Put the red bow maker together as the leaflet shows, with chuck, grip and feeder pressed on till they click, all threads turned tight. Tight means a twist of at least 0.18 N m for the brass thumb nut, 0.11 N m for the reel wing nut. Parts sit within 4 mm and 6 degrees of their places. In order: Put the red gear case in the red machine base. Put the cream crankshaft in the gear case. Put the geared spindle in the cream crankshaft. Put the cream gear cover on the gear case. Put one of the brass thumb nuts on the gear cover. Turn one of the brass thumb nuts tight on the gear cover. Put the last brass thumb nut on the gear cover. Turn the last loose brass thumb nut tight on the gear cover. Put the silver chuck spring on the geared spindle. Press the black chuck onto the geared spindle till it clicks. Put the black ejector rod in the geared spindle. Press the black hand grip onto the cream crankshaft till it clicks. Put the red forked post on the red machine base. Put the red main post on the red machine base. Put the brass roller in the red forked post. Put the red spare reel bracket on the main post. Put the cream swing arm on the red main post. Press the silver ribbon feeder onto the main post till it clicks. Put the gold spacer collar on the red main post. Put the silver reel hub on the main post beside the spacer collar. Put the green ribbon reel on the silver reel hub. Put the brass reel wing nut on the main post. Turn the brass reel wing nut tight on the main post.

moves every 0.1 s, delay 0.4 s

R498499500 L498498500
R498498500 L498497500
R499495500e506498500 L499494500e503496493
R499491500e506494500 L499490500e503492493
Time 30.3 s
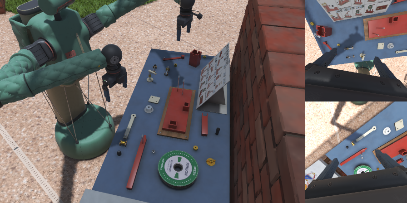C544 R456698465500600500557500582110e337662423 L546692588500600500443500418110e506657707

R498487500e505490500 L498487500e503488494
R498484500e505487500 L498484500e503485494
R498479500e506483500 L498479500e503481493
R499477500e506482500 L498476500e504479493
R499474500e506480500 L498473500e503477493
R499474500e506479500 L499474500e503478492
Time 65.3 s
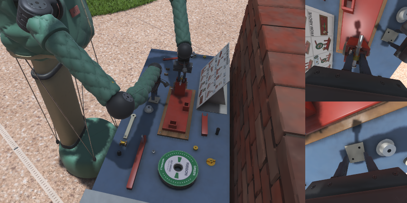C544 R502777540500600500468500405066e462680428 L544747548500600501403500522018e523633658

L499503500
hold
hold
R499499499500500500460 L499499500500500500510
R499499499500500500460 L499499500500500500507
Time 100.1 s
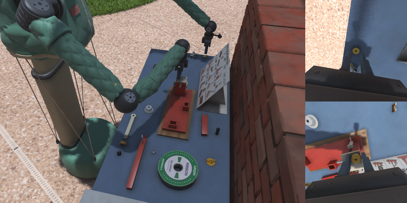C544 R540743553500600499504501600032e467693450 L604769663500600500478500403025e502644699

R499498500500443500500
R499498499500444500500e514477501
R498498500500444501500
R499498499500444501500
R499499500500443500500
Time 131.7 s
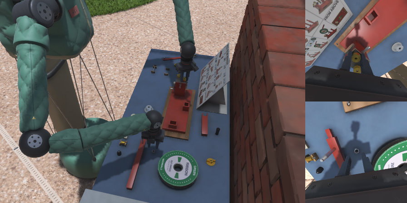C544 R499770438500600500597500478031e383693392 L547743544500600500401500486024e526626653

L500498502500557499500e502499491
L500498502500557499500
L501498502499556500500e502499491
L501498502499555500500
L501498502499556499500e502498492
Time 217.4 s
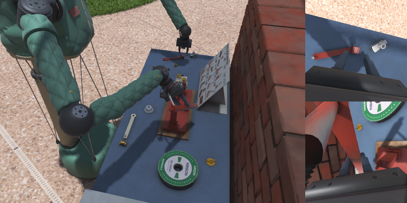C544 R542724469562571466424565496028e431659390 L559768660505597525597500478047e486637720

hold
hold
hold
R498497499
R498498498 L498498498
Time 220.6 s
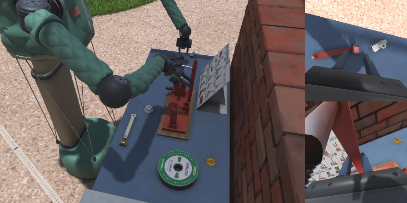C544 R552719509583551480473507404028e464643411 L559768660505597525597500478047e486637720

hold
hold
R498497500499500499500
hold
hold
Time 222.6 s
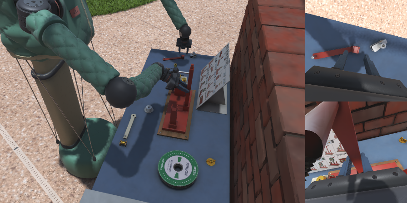C544 R551735512584550481478500402028e466651416 L559768660505597525597500478047e486637719

hold
hold
R499500499500500500514
hold
hold
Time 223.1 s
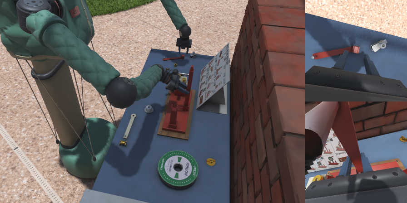C544 R551737512585550481478500402028e467652417 L559768660505597525597500478047e486637720

hold
R497498500
R489493502
R478488502501500501500
R464487497503499506500
R455490489506498512500
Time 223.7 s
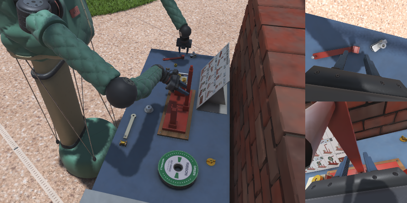C544 R551738512584550481478500402042e467652417 L559768660505597525597500478047e486637719

R451496479507498514500e473483468
R451501472507498514500
R452505467506498514500
R453507465506498513500
R455508466505499512500
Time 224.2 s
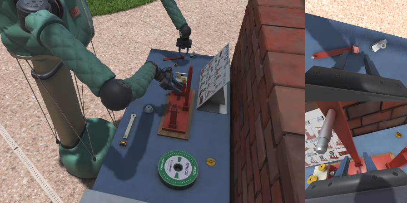C544 R538733511580558484479502402042e461649409 L559768660505597525597500478047e486637719

R455510465505499512500
R456511464506498512500e455484472
R456511463506498512500
R457512464505499512500
R458513464505499512500
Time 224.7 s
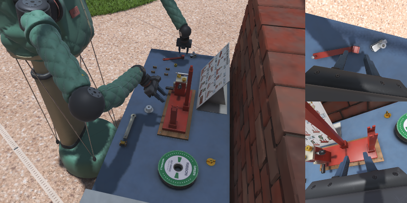C544 R513736495564576494481508402042e439641390 L559768660505597525597500478047e486638719

R457515463505498512500e449492481
R458515463505498512500e448496484
R459517464506499512500e451496487
R458518464506499512500e452497490
R459521465506498513500e458499493
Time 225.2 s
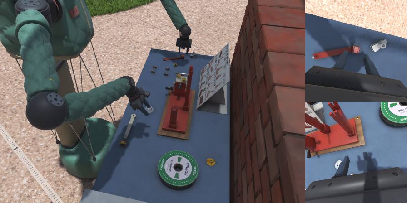C544 R490743476546588503481514403042e412634376 L559768660505597525597500478047e486638719

R460524466506498514500e464503496
R464529472507498515500
R470532480506498514500
R482529490504498510500
R493521500502499506500
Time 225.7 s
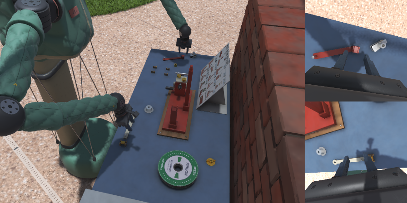C544 R467754455523596516481520404042e379633369 L559768660505597525598500478047e486638719

R499510503
hold
L498498501500500499500
hold
hold
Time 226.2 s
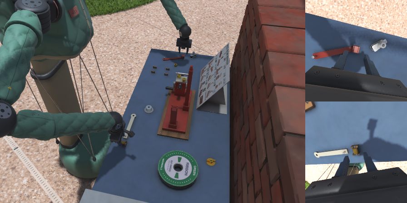C544 R457768448505597524479524405042e381635369 L559768660505597525597500478047e486638719

hold
hold
R500499501
R500499502
hold
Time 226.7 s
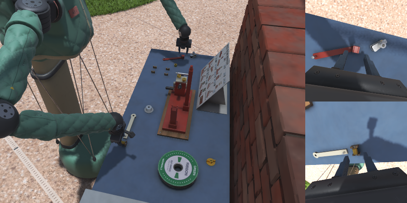C544 R457768448505597523479524405042e381635369 L559768660506597525597500478047e486638719

hold
R499499500
hold
R500504502500500500489
R500514505
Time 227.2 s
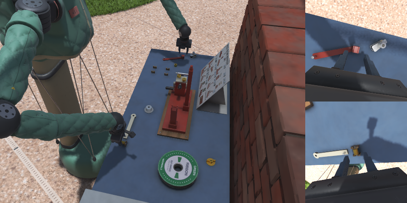C544 R457768449505597523479524405042e382635369 L559768660506597525597500478047e486638719

R501520506
R500521505
R501517505
R499513504
R499508503
hold
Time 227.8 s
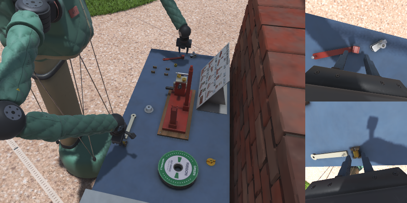C544 R458775450505597523479524405031e387639371 L559768660506597525597500478047e486638719

hold
hold
hold
hold
hold
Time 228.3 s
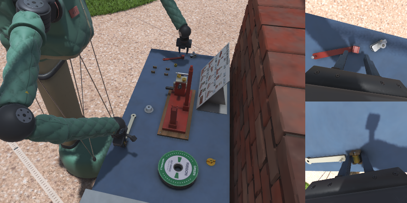C544 R458780452505597523479524405031e390642372 L559768660506597525597500478047e486637719

R498499499
hold
R499499500
hold
R499499501500500500469
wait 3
R500497500
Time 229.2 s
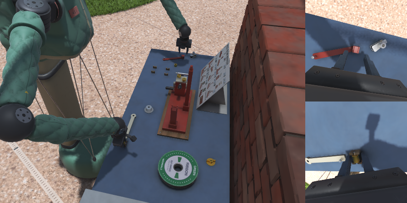C544 R458780452505597523479524405031e390642371 L559768660506597525597500478047e486638719

R502488501
R506479504
R520476513499500500500e520493502
R535476521
R543474525498499501500
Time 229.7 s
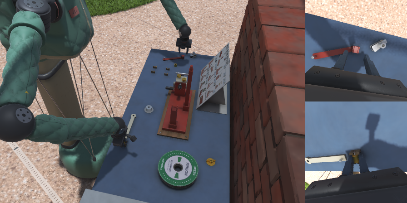C544 R458780452505597523479524405016e390642371 L559768660506597525597500478047e486638719

R544472524497500501500
R543469522497500500500
R541467521497500500500
R540465518497500500500e542488513
R540463516497500501500
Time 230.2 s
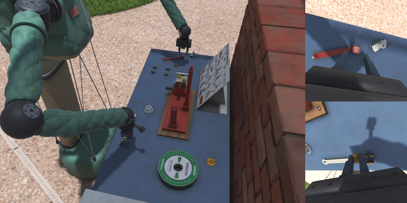C544 R471769459504597522479522405016e399639373 L559768660506597525597500478047e486638719

R539463514496500501500
R540461514496500500500
R539461513496500500500
R539461511496500501500
R540462510495500501500e539481520
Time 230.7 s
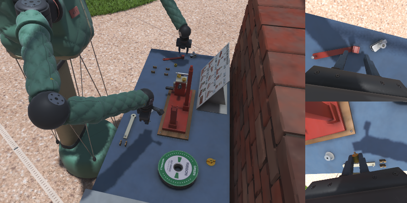C544 R495749470503599516479516404016e422632380 L559768660506597525597500478047e486638720

R540465509495500501500
R536478506494500501500
R529493502494501501500
R516508500495500500500
R504514499498500500500
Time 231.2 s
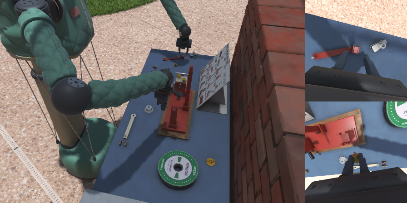C544 R515732476502600508478509403016e435625386 L559768660506597525597500478047e485638720

R497511498
hold
hold
hold
R500505500 L500508503
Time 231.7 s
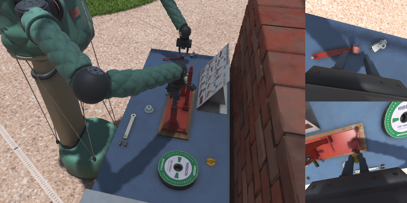C544 R528730478500600500478500402016e447623393 L559768660506597525597500478047e485638720

R500510500e511506509 L500518506501500501500
R500511500 L500522506
R500507499500500500500 L500518504
R498507499 L499514504
R498506499 L499509503
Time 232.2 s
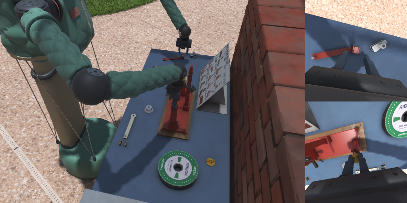C544 R528732478500600500478500402016e448625394 L559770661506597525598500478047e486640719

L499504501
hold
hold
R499500500500500500510 L499498500500499500460
R499499500500500500509 L499498500500499500460
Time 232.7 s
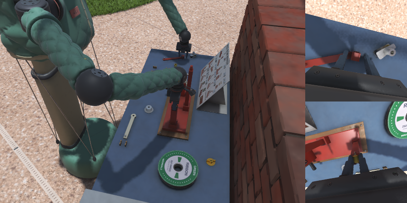C544 R528737478500600500478500402016e449626395 L560779663505597526598501478047e487643717

L499498500500500500460
L498498499500500499469
hold
R498499499 L499498499500500500500
R498497499 L499497500
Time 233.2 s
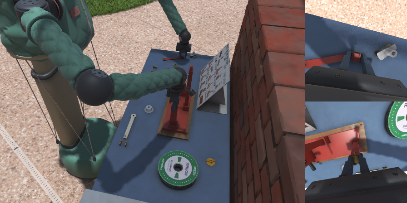C544 R528737478500600500478500402026e449626395 L560780663505597526598501479024e487643717

R499488499 L499488498500501500500
R498478499500498500500 L498480495500503500500
R494476501500492500500 L497482486500510500500e505495496
R488479503500485500500 L495489477500516499500e511497490
R482486505500482500500 L495491470500519499500
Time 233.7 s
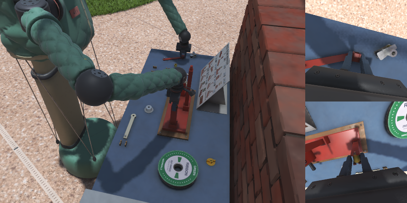C544 R528736478500600500478500402025e449626395 L559779663505597525598501478023e487643717

R476495506500481500500 L495491470501520500500
R471501508500481500500e498501499 L496490469501520500500
R468505509500481500500e498501498 L495489469501520500500
R467509510501481500500e499503499 L495488470502519499500e513499487
R466512510500481500500 L495488471502519499500e513498487
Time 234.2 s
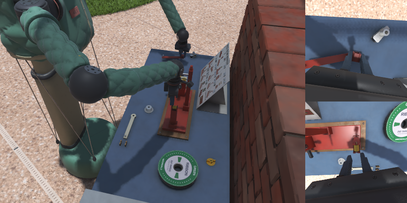C544 R523727480500600500499500400025e446621393 L558773654512596523590499456023e488640717

R467511509500481500500 L497483471502519499500e514495485
R465517509500481501500 L495486472503520499500e513498486
R466517510500481500500 L496485472503520498500e513497486
R467518510500481500500 L497484473503519498500e514494485
R466520510501481500500 L497483473504519499500
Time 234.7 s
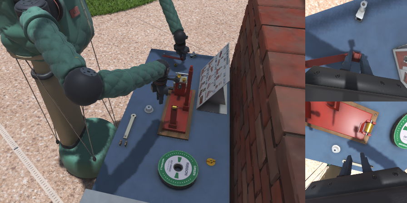C544 R505732486500600500537500407025e442622390 L556767636522596520566501424023e493637713

R467520509501482500500 L497483473505519499500
R468521509500481500500 L497483473505519498500
R469523509500481500500 L497482474505519498500
R471523509500481500500 L497481475505518498500e514490484
R472524508500481500500 L497481474506518497500e512497485
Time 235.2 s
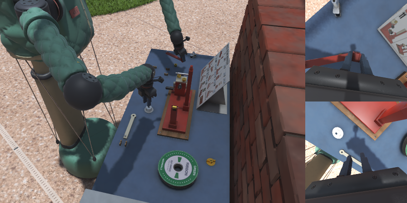C544 R489741490500600500564500423025e441626390 L555760624531594517538504408023e496634709

R475525508500481500500 L497482474506519497500e508504489
R478526507500481500500 L497482475506519498500
R482526505500482500500 L498482476506518497500
R487525504500483500500 L498481475507518497500
R492523502500488500500 L498481475508518497500
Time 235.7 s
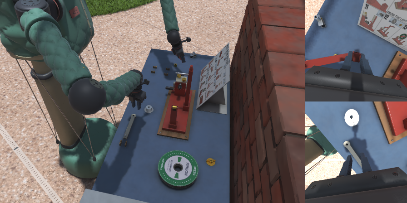C544 R473756496500600500589500454025e444634393 L554750608541590513501514401023e502631703

R497518500500493500500e512505510 L497480475508517497500e516487478
R499509499e508502507 L498480476508517496500
R499502499e505499504 L498480476508518496500e511496482
L497481476509518496500e508504487
L497481476509517496500
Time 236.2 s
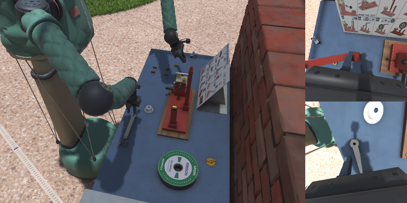C544 R467768497500600500597500476025e448640396 L553742597548587510473525407023e506627698

L498480476509517496500
L498480476509517496500
L498481476510517495500
L498480476511516495500e513492478
L498480477511516495500e509500483
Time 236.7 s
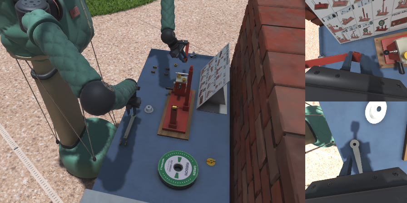C544 R467770497500600500598500478025e450640397 L553732584557582506448541425023e511624690

L498481477510516495500
R499499501 L498481478510515495500
L498480477511515495500
L497482477512515495500
L498481477512515494500
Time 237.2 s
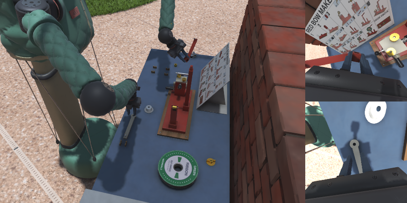C544 R467770497500600500598500478025e450640397 L552723572564576502433558454023e516619681

L498481477512515494500e508495478
L498481478512514494500e507498481
L497482479512514494500
L498482479512514494500
L498481478513514494500
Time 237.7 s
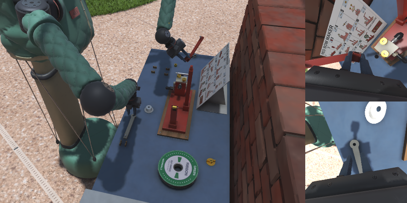C544 R468770497500600500598500478025e450640397 L552714559572570498431571486023e521611669

L498482480512512494500e505490475
L498489488508507496500e504498487
hold
L500498502500501499500
L499500503
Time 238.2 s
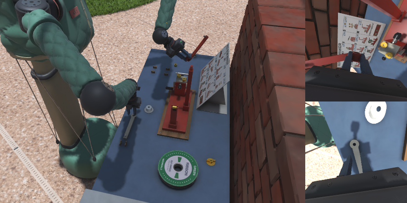C544 R467770497500600500598500478025e450640398 L551705547578563494439577521023e524604657

hold
hold
hold
hold
L499499502
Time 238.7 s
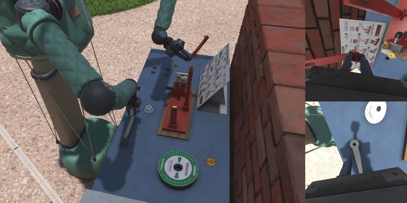C544 R468770497500600500598500478025e450640398 L551703545579561493443577527023e524603655

hold
hold
hold
L498492492505505497500
L498485483511510495500
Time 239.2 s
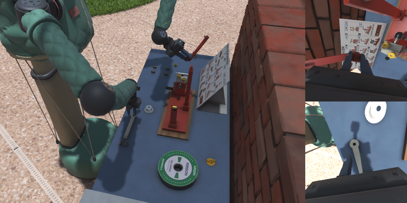C544 R467770497500600500598500478025e450640398 L551703545579561493442577527023e524603655

L498482478514512493500e504494477
L498483479514512493500e503500482
L498483480514512493500
L499482481514512493500
L498484481514511492500e502487473
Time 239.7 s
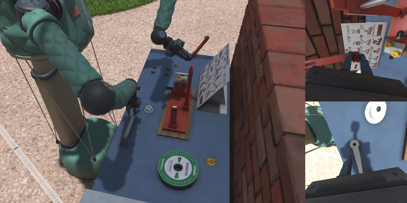C544 R468770497500600500598500478025e450640398 L551700541581558492449576540023e525599650

L498484481514511492500e503499482
L498485483514510492500e502498482
L498486484514510492500
L498486483515510492500e500489476
L498486483515510492500e501500483
